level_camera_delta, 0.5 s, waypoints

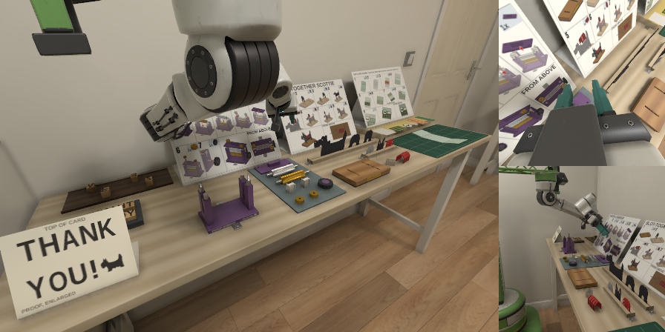R 121 227 789, 25 66 71, 97 -14 -20, 39. Base. Camera 414, -2 46 89, 100 4 0

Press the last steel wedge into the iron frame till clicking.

R705504510487518481500 B500500500
